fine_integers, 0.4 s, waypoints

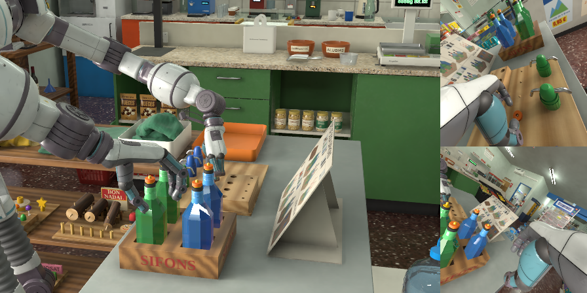R 480 -446 256, 30 10 -95, 89 32 32, 49, tips 22 23 153, 30 93 154, 6 93 154. L 630 220 35, -1 7 -100, -22 97 7, 19, tips 24 -30 134, 25 -86 136, 9 -54 92. Camera 538 -1571 743, 6 95 -32, 100 -6 1
48047,-44573,25584,16878,23906,3901,4938,2152,2325,15303,2970,9326,15441,599,9281,15403,63032,21979,3529,3473,-31148,-1076,1939,2395,-3021,13354,2517,-8586,13569,871,-5415,9240

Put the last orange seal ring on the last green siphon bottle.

48042,-44568,25562,16882,23911,3895,4966,2160,2306,15285,2966,9340,15415,595,9259,15422,62960,21883,993,3462,-31184,-1135,1942,2401,-2942,13356,2520,-8591,13564,873,-5405,9238
